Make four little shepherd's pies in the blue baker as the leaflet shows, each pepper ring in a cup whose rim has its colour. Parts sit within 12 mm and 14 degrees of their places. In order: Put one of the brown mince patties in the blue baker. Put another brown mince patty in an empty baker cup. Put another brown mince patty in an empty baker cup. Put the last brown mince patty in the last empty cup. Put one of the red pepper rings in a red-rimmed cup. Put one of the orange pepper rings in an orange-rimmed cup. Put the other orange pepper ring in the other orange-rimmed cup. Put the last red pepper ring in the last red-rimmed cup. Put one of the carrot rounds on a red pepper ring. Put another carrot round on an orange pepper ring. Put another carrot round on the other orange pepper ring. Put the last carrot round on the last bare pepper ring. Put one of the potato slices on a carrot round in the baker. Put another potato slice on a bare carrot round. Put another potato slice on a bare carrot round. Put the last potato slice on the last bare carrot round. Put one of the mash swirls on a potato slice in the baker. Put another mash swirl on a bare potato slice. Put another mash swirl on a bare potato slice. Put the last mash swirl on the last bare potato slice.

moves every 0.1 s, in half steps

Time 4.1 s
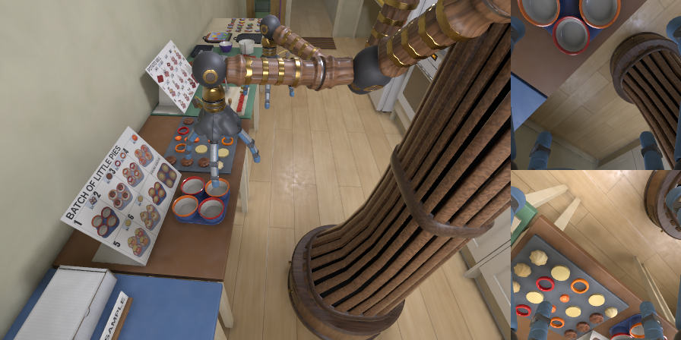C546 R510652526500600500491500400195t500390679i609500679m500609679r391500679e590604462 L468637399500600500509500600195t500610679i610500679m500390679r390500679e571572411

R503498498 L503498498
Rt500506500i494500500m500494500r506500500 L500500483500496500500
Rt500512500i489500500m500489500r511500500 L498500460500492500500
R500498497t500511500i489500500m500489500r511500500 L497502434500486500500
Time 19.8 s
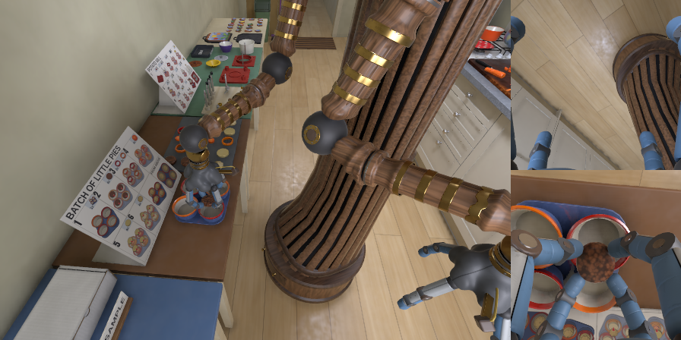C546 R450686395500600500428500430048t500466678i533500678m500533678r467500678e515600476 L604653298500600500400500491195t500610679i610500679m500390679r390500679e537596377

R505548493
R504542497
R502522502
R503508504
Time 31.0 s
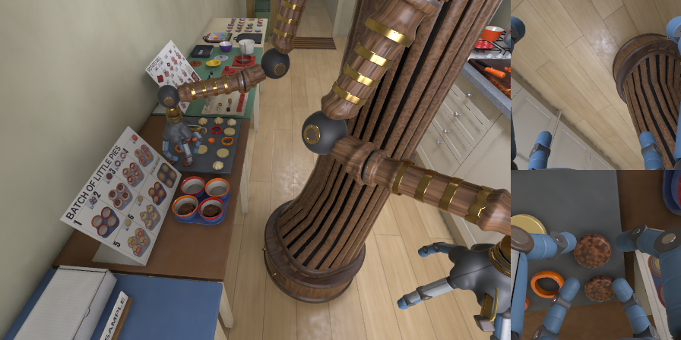C546 R415690463500600499413500450070t500455679i544500679m500545678r456500679e514602490 L603653298500600500400500491195t500610679i610500679m500390679r390500679e537596377

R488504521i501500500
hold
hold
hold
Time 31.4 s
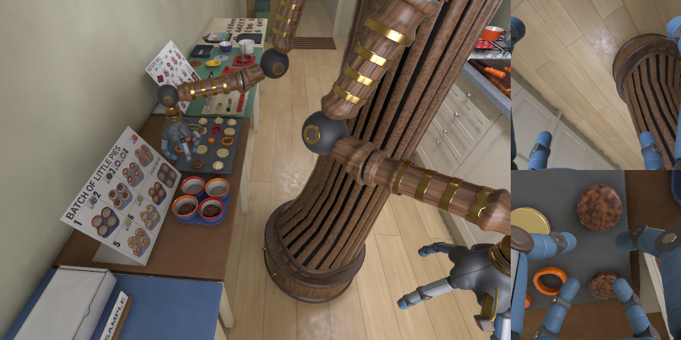C546 R414690464500600500413500451070t500455679i545500679m500545678r456500679e513602490 L604653298500600500400500491195t500610679i610500679m500390679r390500679e538596377

hold
hold
R516498497
R531498492
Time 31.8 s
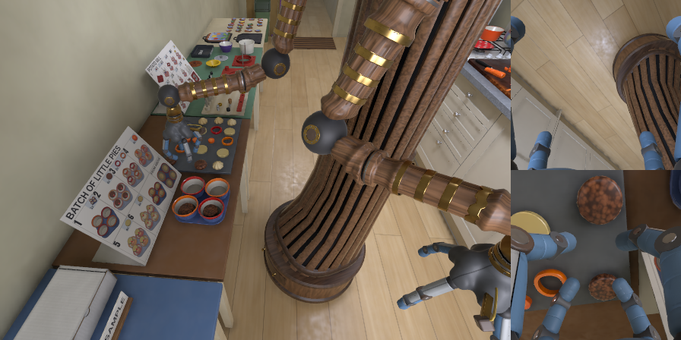C546 R416690464500600500413500451070t500455679i545500679m500545678r456500679e515602490 L603653298500600500400500491195t500610679i610500679m500390679r390500679e537596377

R546498487
R554498484
R548500485
R535500489
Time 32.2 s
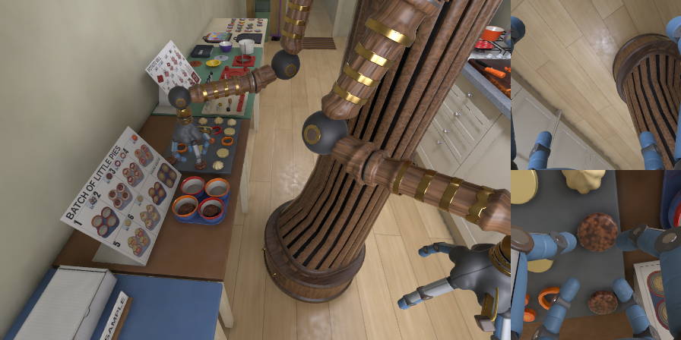C546 R426690460499600500413499451070t500455679i545500679m500545678r456500679e524604491 L604653298500600500400500491195t500610679i610500679m500390679r390500679e537596377

R517500495
hold
hold
hold
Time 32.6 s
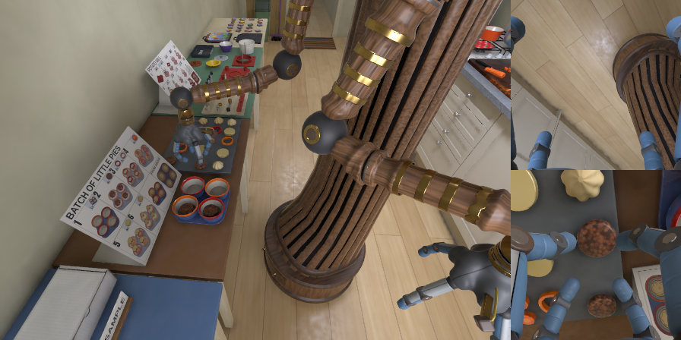C546 R427690460500600500413500451070t500455679i545500679m500545678r456500679e525604492 L603653298500600500400500491195t500610679i610500679m500390679r390500679e537596377

R512506498
R521512494
R519520494
R510526498
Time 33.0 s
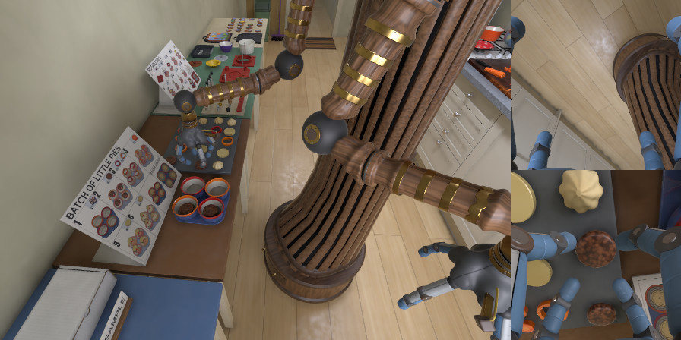C546 R430694458500600500413500451070t500455679i545500679m500545678r456500679e527604492 L604653298500600500400500491195t500610679i610500679m500390679r390500679e537596377

R504532499
R502534500
R502528502
R502516502500500500500
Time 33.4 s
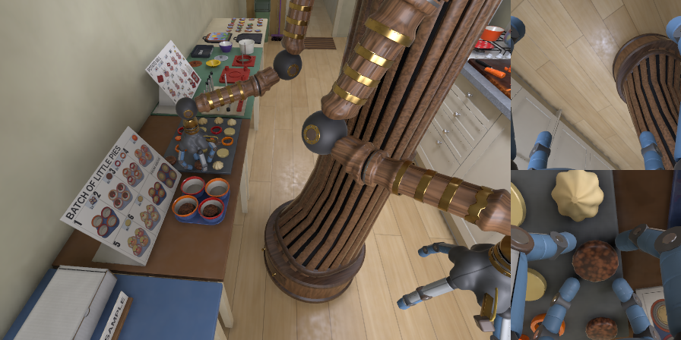C546 R430700458500600500413500451070t500455679i545500679m500545678r456500679e526604492 L603653298500600500400500491195t500610679i610500679m500390679r390500679e537596377

R502506502
Ri500501500
hold
hold
Rt500503500i497501500m500498501r503500500
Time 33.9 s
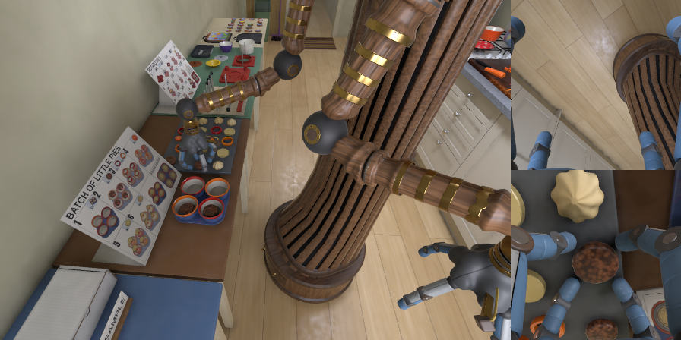C546 R430701458500600500413500451070t500455679i545500679m500545678r455500679e526604491 L604653298500600500400500491195t500610679i610500679m500390679r390500679e537596377

Rt500505500i494500500m500496501r506500500
Rt500505500m500495500
Rt500505500i494500500m500494500r506500500
Rt500505500i494500500m500494500r506500500
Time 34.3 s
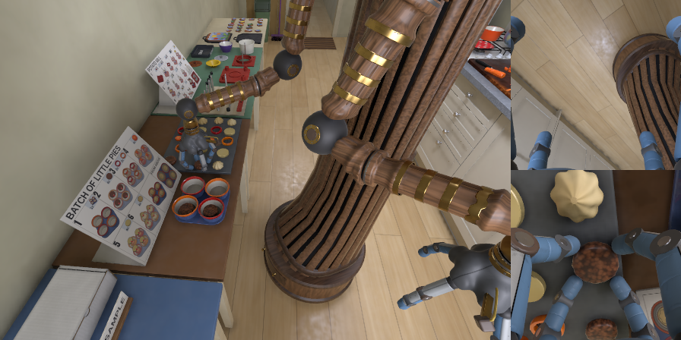C546 R430701458500600500413500451059t500461679i539500679m500540679r462500679e526604491 L604653298500600500400500491195t500610679i610500679m500390679r390500679e537596377

Rt500505500i495500500m500495500r505500500
Rt500502500i498500500m500494500r506500500
Ri498500499m500499499r502500499
Rt500504498i493500497m500494497r506500497
Rt500507497i490500496m499492496r508500496
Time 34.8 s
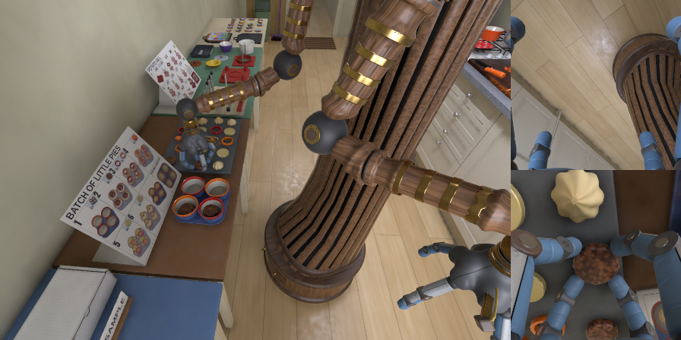C546 R430701458500600500413500451053t500464679i537500679m501536679r465500679e526604491 L604653298500600500400500491195t500610679i610500679m500390679r390500679e537596377

R500498502
R500490502
R500476502t500505498m500493498
R502456502
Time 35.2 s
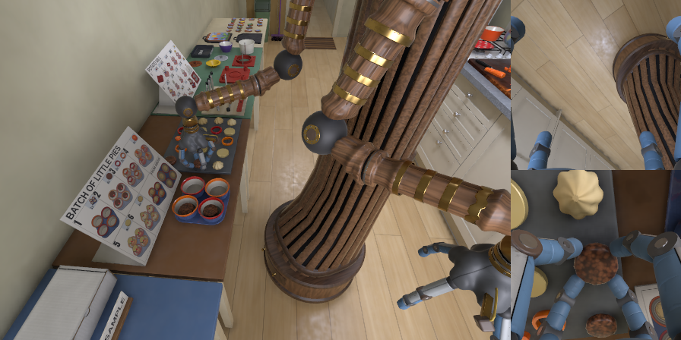C546 R430698458500600500413500451051t500465679i535501679m500536678r465500678e526604492 L603653298500600500400500491195t500610679i610500679m500390679r390500679e537596377

R506440497
R520440474
R535450447
R546472428i493499498
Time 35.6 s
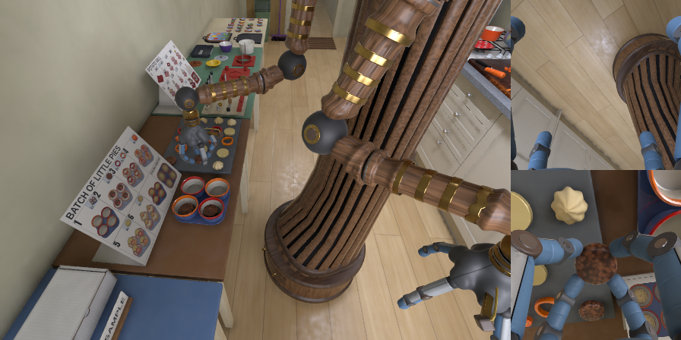C546 R435685450499600500413499451050t500465678i535500678m500535678r466500678e530604492 L604653298500600500400500491195t500610679i610500679m500390679r390500679e537596377

R552494419
R555502414
R553502417
R550502421
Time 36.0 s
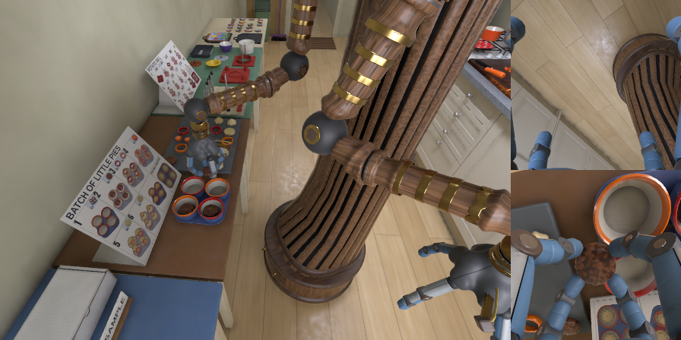C546 R447686431500600501413500451050t500465678i534500679m500534678r466500678e532605491 L604653298500600500400500491195t500610679i610500679m500390679r390500679e537596377

R546500428
R536500444
R527500460
R515500481
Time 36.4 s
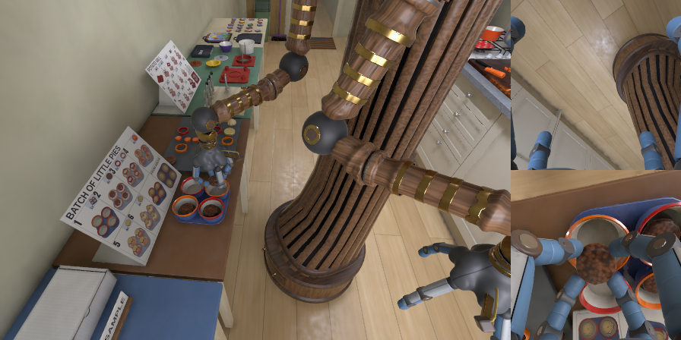C546 R454686419500600501413500451049t500465678i534500679m500534678r466500678e531604489 L604653298500600500400500491195t500610679i610500679m500390679r390500679e537596377

R506498497
hold
hold
R500522500
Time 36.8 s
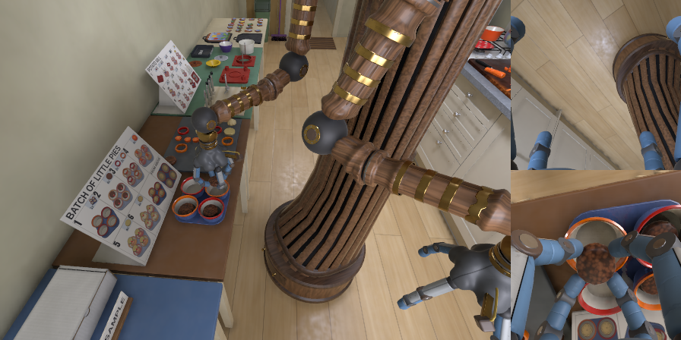C546 R454687419500600500413500451049t500466678i534500679m500534678r466500678e531604489 L604653298500600500400500491195t500610679i610500679m500390679r390500679e537596377

R500542498
R500536500
R500520502
hold
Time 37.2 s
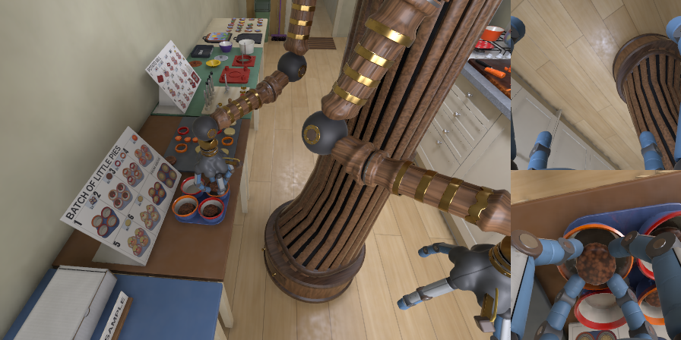C546 R454694419500600500413500451049t500466678i534500679m500534678r466500678e530604488 L603653298500600500400500491195t500610679i610500679m500390679r390500679e537596377

hold
R501500504
hold
Rt500503499i495499498m500496499r504500499
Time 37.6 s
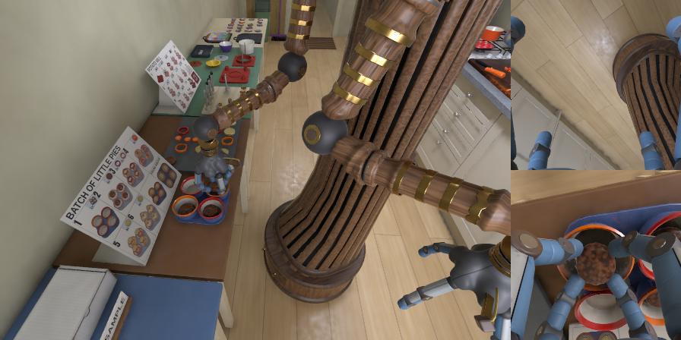C546 R454694419500600500413500451049t500466678i534500679m500534678r467500678e530604488 L604653298500600500400500491195t500610679i610500679m500390679r390500679e537596377

R500498502t500501500i498500500m500499500r501500500
R502496502t500499500i501500500m500501500r499500500
R502492502t500499500i501500500m500502500r499500500
R500490502t500498500i502500500m500502500r498500500
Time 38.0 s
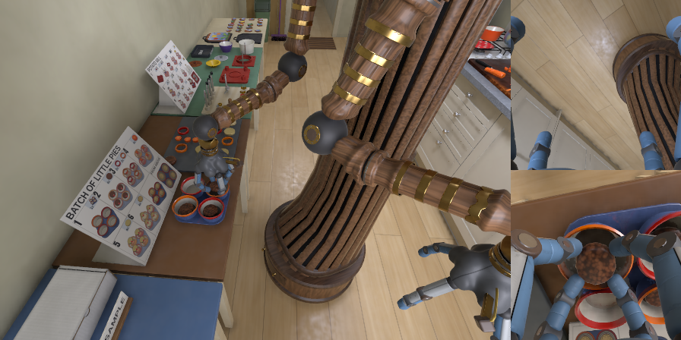C546 R454693419500600500413500451052t500464679i535500679m500535678r465500678e530604488 L604653298500600500400500491195t500610679i610500679m500390679r390500679e537596377

R500486502t500497500i503500500m500503500r498500500
R501482504t500494500i507500500m500506500r494500500
R494474511t500491500i510500500m500510500r490500500
R486468523
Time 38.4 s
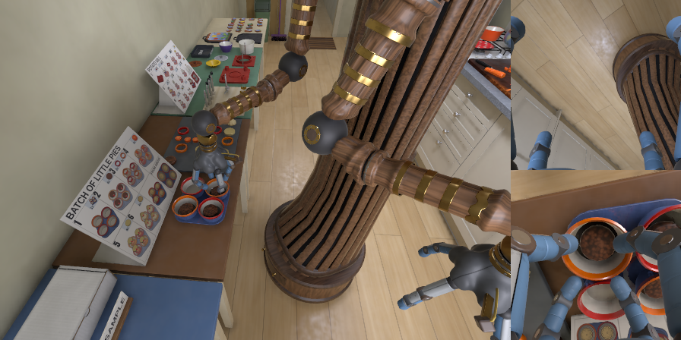C546 R453688420500600500413500451067t500456679i543500679m500543678r458500678e531604488 L604653298500600500400500491195t500610679i610500679m500390679r390500679e537596377

R470476544
R453490566500498500500r497500500
R443496578t500499500
R442498582500498500500
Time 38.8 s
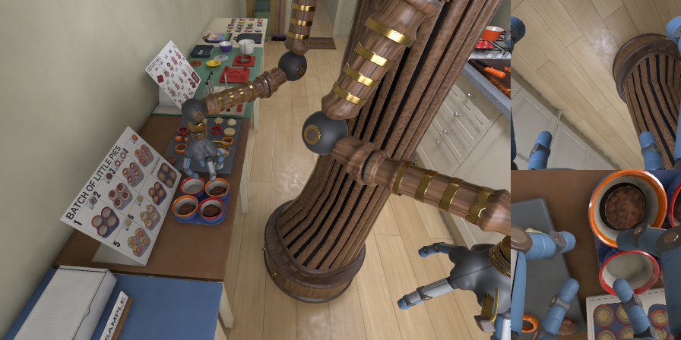C546 R442686434500600499414500450073t500454679i546500679m500546679r454500678e530604490 L604653298500600500400500491195t500610679i610500679m500390679r390500679e537596377

R441500584500496500500
R441500584
R440498583502498502500
R442498582502498502500
